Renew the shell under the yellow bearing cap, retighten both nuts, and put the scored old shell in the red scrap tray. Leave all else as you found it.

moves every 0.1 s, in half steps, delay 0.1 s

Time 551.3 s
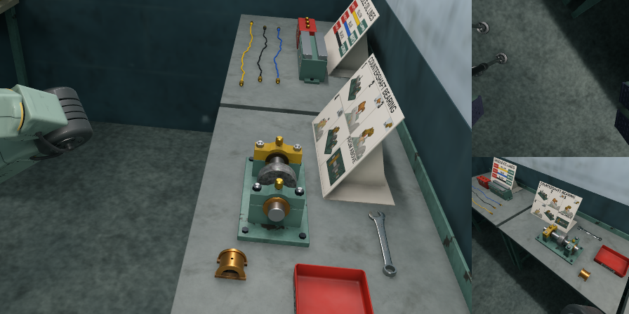C533 R401629358509600501575494434120e434607430

hold
B501501500
B502505501
B504510503
B506515505
B508519506
B510524507
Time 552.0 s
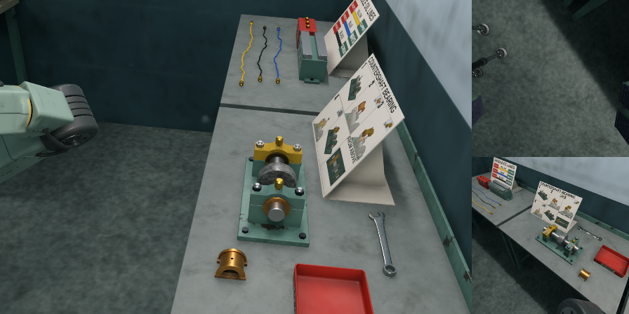C533 R405629363509600501575494435120e437607436

B512528508
B514532509
B516536510
B517539511
B517541512
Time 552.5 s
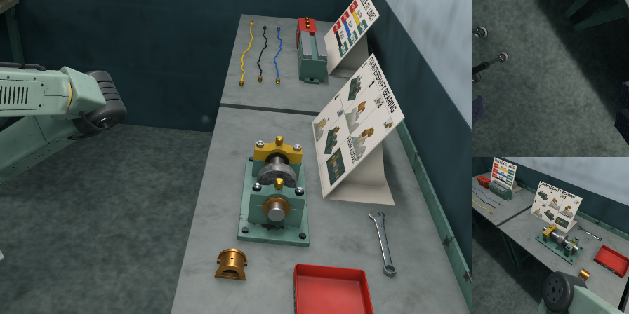C533 R418629380509600501577494437120e448607456

B518543513
B519545513
B519545513
B519546513
B519546513
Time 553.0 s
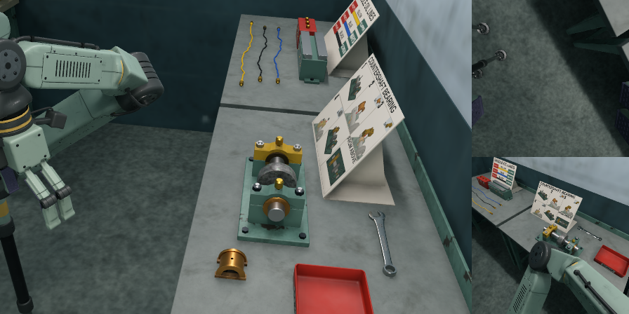C533 R435629405509600502580494441120e462607483

B519545513
B519543513
B518541512
B517539511
B515536510
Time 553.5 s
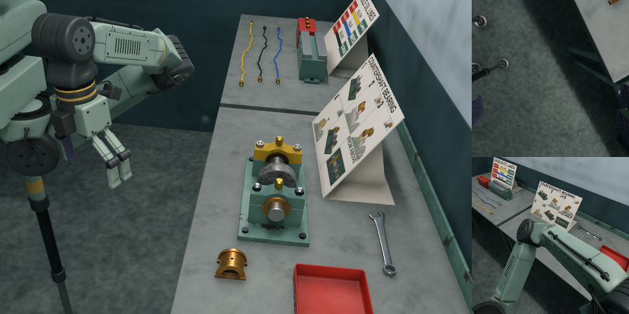C533 R451629431509600502583494444120e474607509

B514533510
B512530509
B511525508
B509521506
B507516504
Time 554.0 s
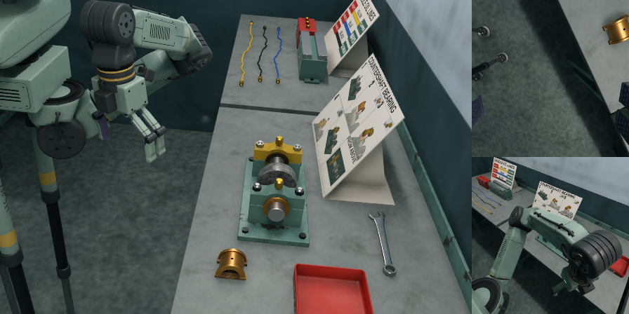C533 R461629450509600502585494447120e481607527

B505511503
B503506502
hold
hold
hold
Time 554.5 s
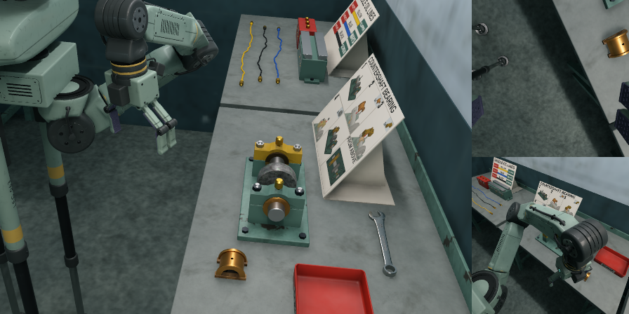C533 R464629454509600502585494448120e483607531

hold
hold
R518504522501520502460e501512523
R538510544504542502460e496520552
R559516566505572503460e487526578
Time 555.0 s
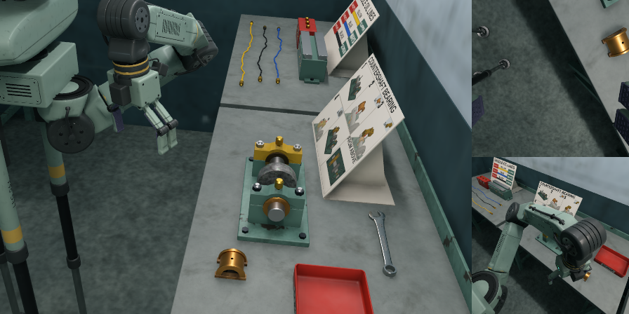C533 R467630459508600502577495436114e483609536

R566520575507592505460e477526589
R568520576508606504460e471526588
R563518570507608502460e473524574
R559516566507612502460e472522564
R556516562507612502460e472518557
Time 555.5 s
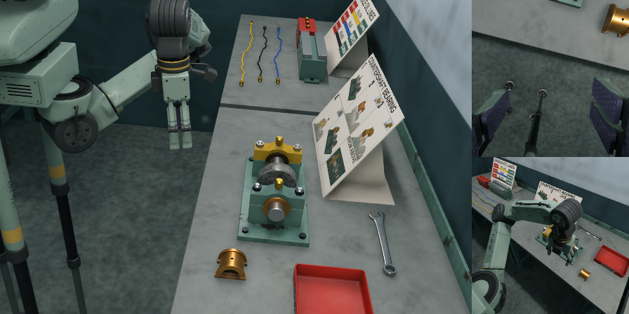C533 R484634477506600501498501400070e476616556

R552516561507612502460e472518551
R551516559507610502466e474516544
R550518558507610502500e475516539
R549516553505608503500e478516533
R533512537504578502500e485512523
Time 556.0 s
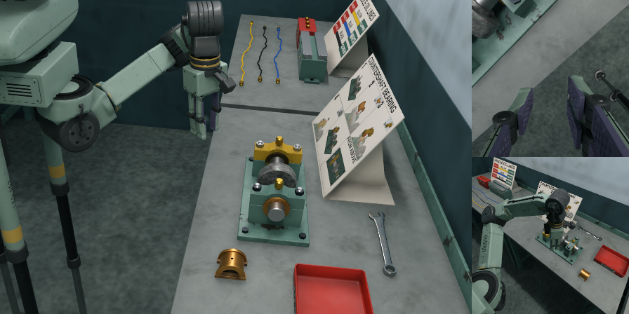C533 R497639492504600501416504446028e470621567

R515506516502536499500e493504511
hold
hold
R500500500500500500500
hold
R503500503500498500500
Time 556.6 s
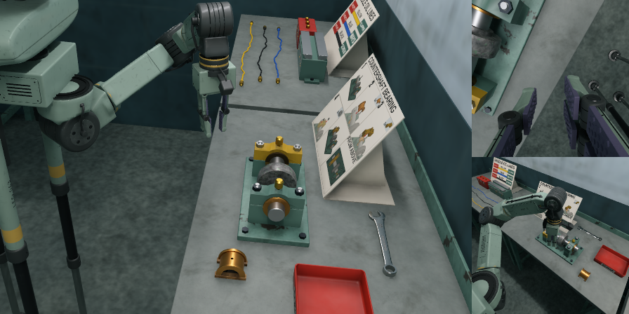C533 R499640494504600501408504461027e469621569

R516504520500488500500
R537510542498474501500
R559520566497450503500e473508530
R573526583497428503500e465504534
R579530590498414501500e467502529
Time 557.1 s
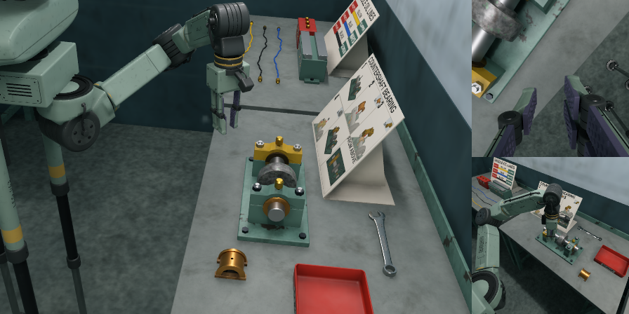C533 R510643507502600500426502433027e465623574

R580534592498408501500e474502522
R578540589500412503500e481504515
R570544579500422503500e489508512
R554546559500442500500e493512511
R532542536502466499500e491502508
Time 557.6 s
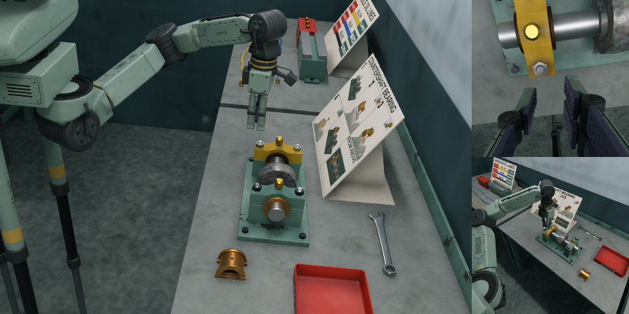C533 R528654528499600500488500401027e461625578

R514526514502484499500e491496505
Re494494502
R500500500
hold
R499502498
R496514493500502500500
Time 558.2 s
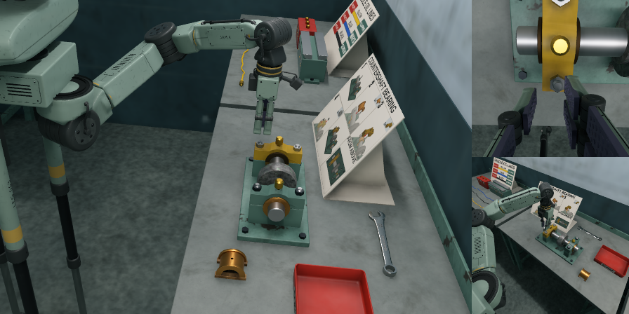C533 R530657530500600500495500400027e460624579

R493528488
R494540489
R495542494499502498500
R497534497e496514508
R499524498500500500500
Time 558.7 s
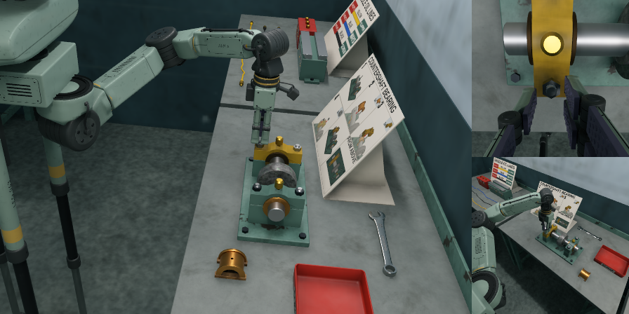C533 R528665528500600500493500400027e459629581

R500512500
R500506500
hold
hold
R500500500500500500472
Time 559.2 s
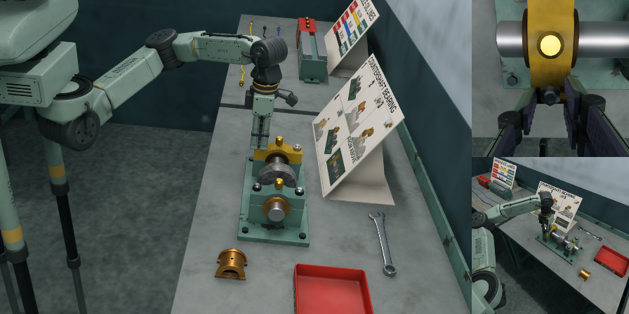C533 R528668527500600500493500400027e459630581

hold
hold
hold
hold
hold
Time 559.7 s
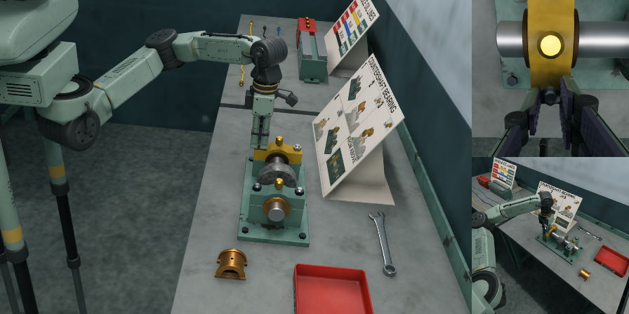C533 R528668527500600500493500400018e459630581

R500500500500492500500
R500500500500452500500e496486498
R500500497500406500500
R500500497500380500500e488466495
R503498497500374500500e485458491
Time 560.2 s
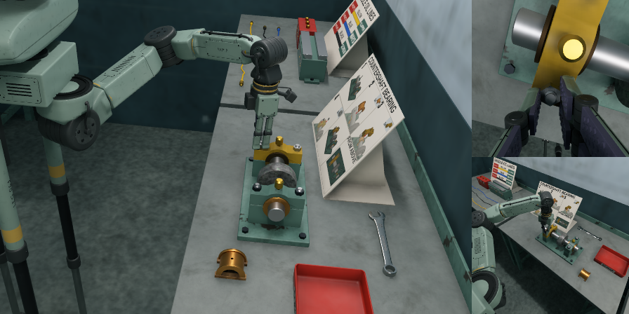C533 R528668527500600500546500411018e458626580

R503498497500374500500
R502498499500376500500
R503498500500376500500e497488497
R503498500500374500500
R503498500500378500500e502498499
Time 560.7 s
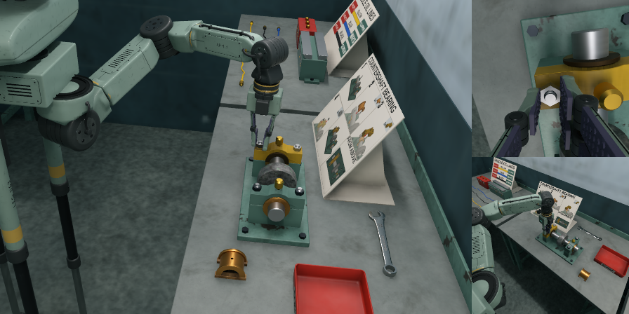C533 R529668527500600500600500502018e456620579

R503498500500376500500
R503498503500378500500e504504499
R503498503500376500500
R503498503500376500500e503506500
R501498504500374500500
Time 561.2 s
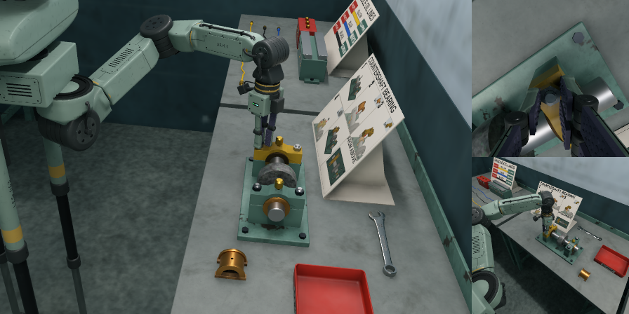C533 R530668527500600500543500590018e456620579

R500498503500376500500e500502500
R500498503500378500500
R498498504500376500500e501504502
R498498504500374500500
R497498503500374500500e498500501
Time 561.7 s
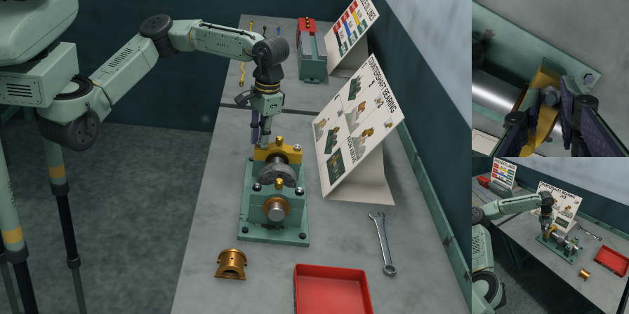C533 R530667528500600500438500578018e456619579

R497498503500376500500e498500501
R496498501500376500500e498502501
R496498501500374500500e498500501
R497498500500376500500
R497498500500386500500
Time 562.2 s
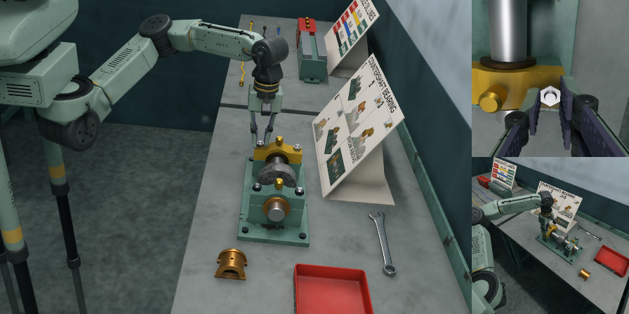C533 R529667528500600500402500480018e455619579

R497498500500426500500e489476493
hold
R500500500500496500500
hold
R500500500500500500514
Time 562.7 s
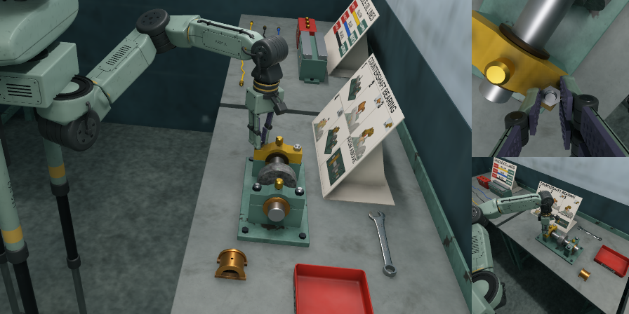C533 R529667528500600500414500449018e454616578

R500500500500506500509
R500500500500518500500
R502500499500556500500
R500498497500596500500e514528507
R502500496500616500500
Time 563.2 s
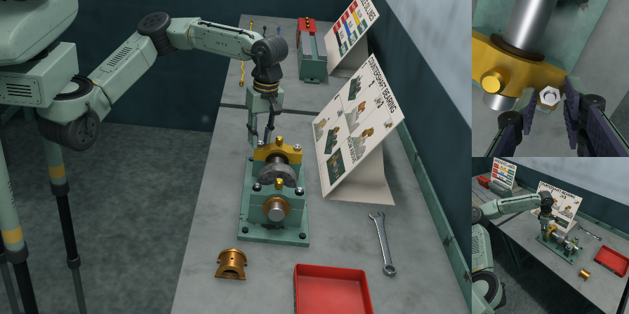C533 R529667528500600500401500484027e456620579

R502500499500622500500e515534506
R502500499500622500500
R502500499500620500500e513528503
R499500498500622500500
R500500500500620500500e503506500
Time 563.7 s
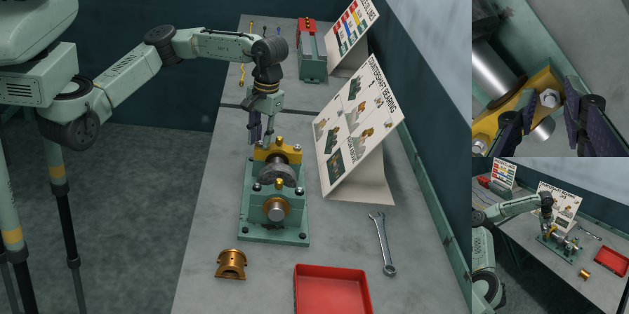C533 R529667527500600500440500580027e459628580

R500500500501618502500e502498499
R500500500502622499500e502498499
R500500500500618500500e500500500
R501500502500622500500e498502501
R500500500500622500500e499494498
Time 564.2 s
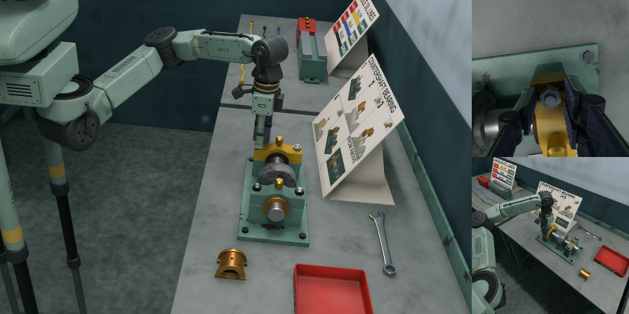C533 R529667528500600500540500591027e459628580

R500502500500624500500e500498500
R500500500500622500500e503506500
R500500500500620500500e502500499
R500500500500620500500e500502500
R500498500500622500500e497494500
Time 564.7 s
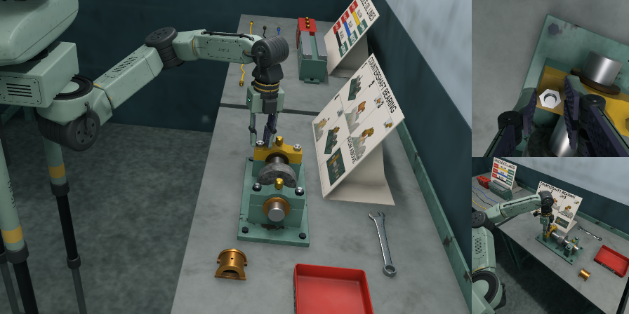C533 R529667527500600500600500506027e459628580

R500500500500620500500e500498500
R500500500500620500500e503506500
R500500500500620500500e496496501
R500500500500620500500e500500500
R500498500500618500500e500500500
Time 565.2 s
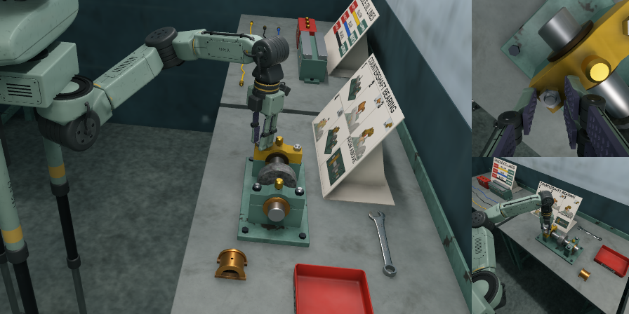C533 R529667528500600500553500415027e459628580

R500502500500614500500e496496501
R501500502500574500500
hold
hold
hold
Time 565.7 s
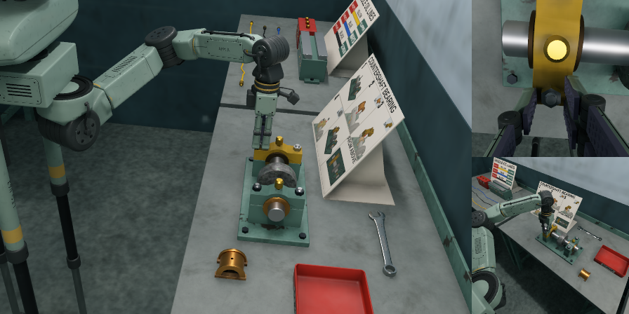C533 R529667528499600500501500400027e459628580

R499500498500496500482
R499500498500492500500
R500500497500484500500
R500500500500470500500
R500500500500436500500e492482499
R500500500500404500500e485466497
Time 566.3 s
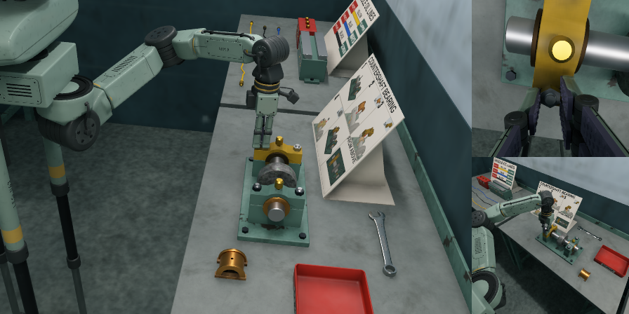C533 R529667527499600500518500402019e459626580

R500500500500384500500
R500500500500382500500e485462491
R500500500500382500500e492482496
R500500500502380499500
R500500500500380500500e500498500
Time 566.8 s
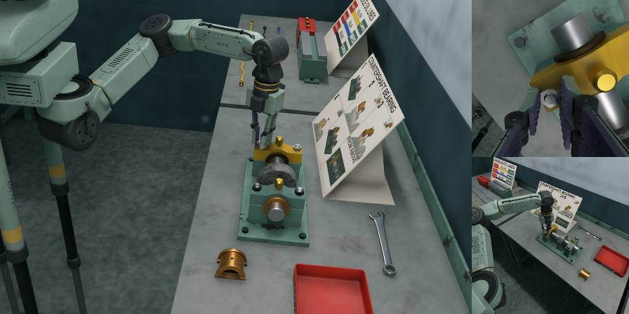C533 R529667527500600499593500463018e456619579

R500500500500378500500e500500500
R500500500500382500500e503504500
R500500500500382500500e503504500
R500500500500382500500
R499500498500382500500e502500499
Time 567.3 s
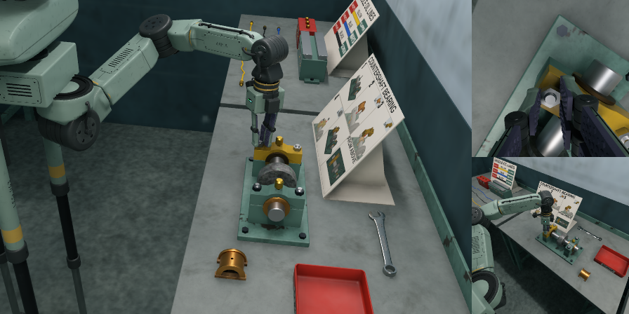C533 R529667527500600500577500564018e456619579

R499500498500380500500
R499500498500380500500e503506500
R499500498500380500500
R499500498498382501500e503504500
R499500498498382501500
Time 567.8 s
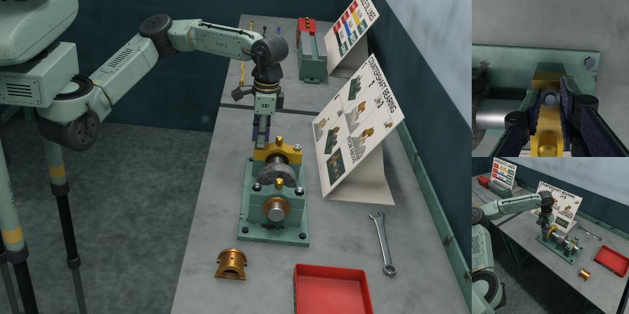C533 R529667527501600501481500598018e456619579

R499500498498382501500e504508502
R499500498500382500500
R499500498500382500500e501504502
R499500498500380500500e500502500
R499500498500382500500
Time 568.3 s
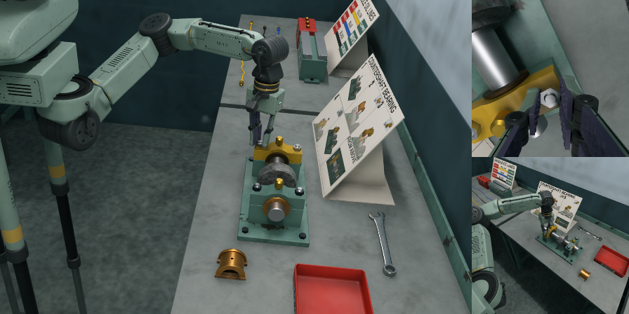C533 R529667527500600501405500532018e456619578

R499500498500380500500e500500500
R499500498500386500500
R499500498499428498500
R499500498499472498500
hold
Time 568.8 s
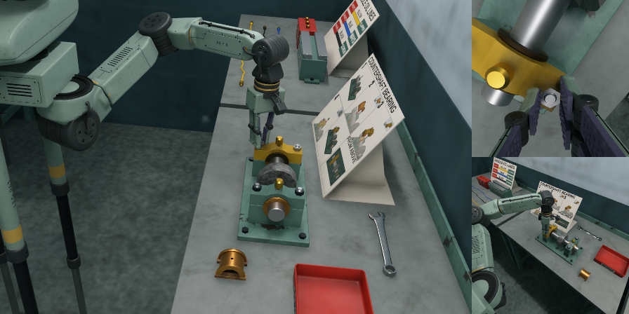C533 R529667527500600500414500449018e455618578

hold
R500500497498508501515
R500500497498520501509
R500500500500558500500
R500502503500596500500e509528508
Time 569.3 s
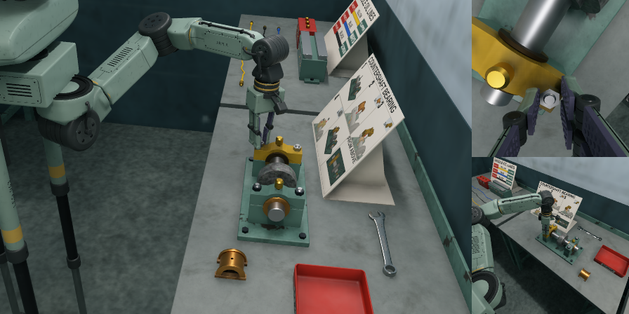C533 R529667527500600500409500458027e456620579

R500502500500616500500
R500502500500618500500e512532505
R502502499500620500500
R500500500500622500500e513530503
R500500500500620500500e504504499
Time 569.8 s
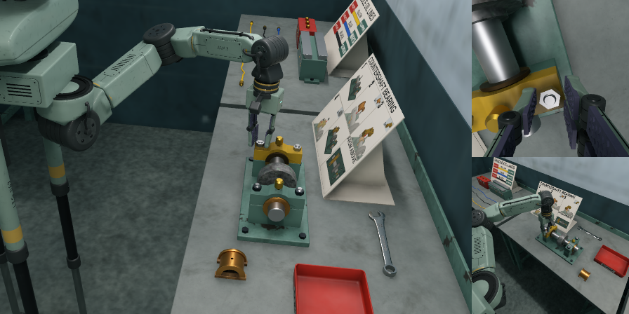C533 R529667527500600500417500556027e459628580

R500500500500622500500e500498500
R500500500500620500500e500498500
R500500500500620500500e496496501
R500500500502618499500
R500500500500620500500e496496501
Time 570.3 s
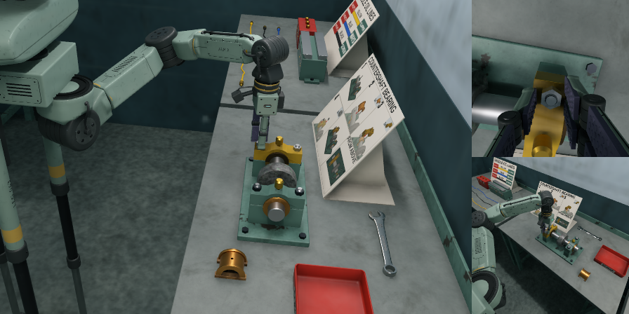C533 R529667527500600500511500599027e459628580

R500502500500620500500e500498500
R501498502500622500500e500500500
R500500500500622500500e500500500
R500500500500622500500e498502501
R500500500500622500500e497496500
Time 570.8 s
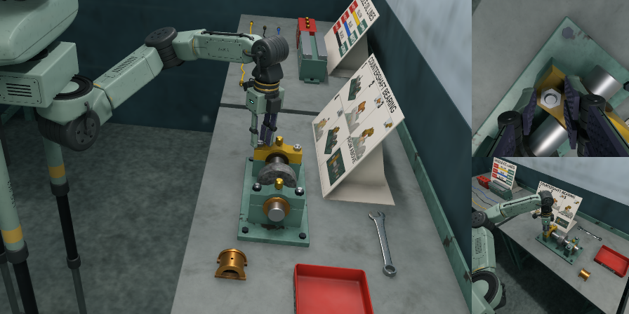C533 R529667527500600500593500537027e459628580

R500500500500620500500e500500500
R500500500500622500500e503506500
R500500500500622500500e498498501
R500500500500618500500e500500500
R500498500500622500500e497496500
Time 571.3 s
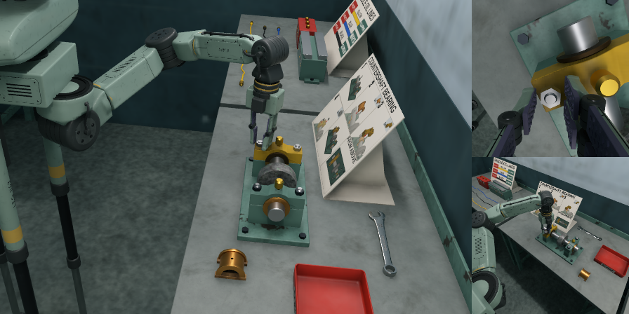C533 R529667527500600500577500437027e459628580

R500502500500622500500e500500500
R500500500500614500500e501506502
R500500500500574500500
R500500500500528500500
hold
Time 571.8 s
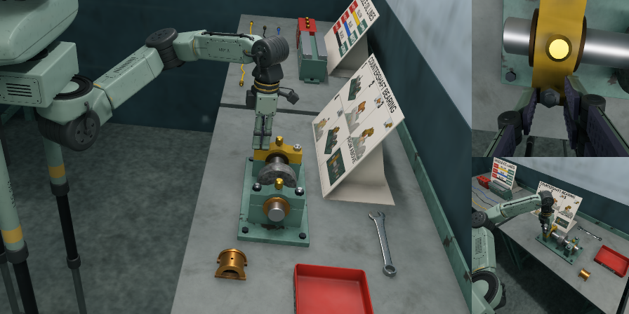C533 R529667527500600500502500400027e460629580

hold
R500500500500496500482
R500500500500492500500
R500500500500484500500
R500500500500470500500
